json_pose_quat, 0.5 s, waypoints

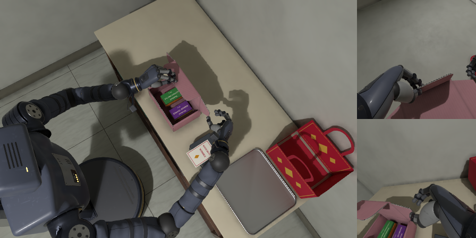R 698 -65 984, -3 85 -53, 100 3 0, 24, tips 15 28 124, 24 66 125, 6 67 125, -10 40 66, -21 39 60. L 630 145 1026, 85 -28 -44, -47 -3 -88, 0, tips 16 -40 124, 28 -51 125, 7 -53 124, -10 -43 56, -22 -42 51. Base. Camera 386 -314 2054, 16 27 -95, 86 -50 0
{"right": {"position": [0.698, -0.065, 0.984], "rotation": [0.349, -0.607, -0.628, -0.339], "gripper": 0.024, "thumb": [0.015, 0.028, 0.124], "index": [0.024, 0.066, 0.125], "middle": [0.006, 0.067, 0.125], "ring": [-0.010, 0.040, 0.066], "little": [-0.021, 0.039, 0.060]}, "left": {"position": [0.630, 0.145, 1.026], "rotation": [0.272, -0.558, 0.640, -0.453], "gripper": 0.000, "thumb": [0.016, -0.040, 0.124], "index": [0.028, -0.051, 0.125], "middle": [0.007, -0.053, 0.124], "ring": [-0.010, -0.043, 0.056], "little": [-0.022, -0.042, 0.051]}, "base": [0.000, 0.000, 0.000]}

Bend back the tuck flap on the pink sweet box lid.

{"right": {"rotation": [0.348, -0.608, -0.628, -0.339], "thumb": [0.015, 0.027, 0.124], "ring": [-0.010, 0.041, 0.066], "little": [-0.021, 0.039, 0.059]}, "left": {"position": [0.633, 0.146, 1.034], "rotation": [0.242, -0.575, 0.655, -0.427], "thumb": [0.022, -0.075, 0.105], "index": [0.020, -0.037, 0.118], "middle": [0.005, -0.040, 0.118], "ring": [-0.011, -0.043, 0.056], "little": [-0.021, -0.041, 0.051]}}
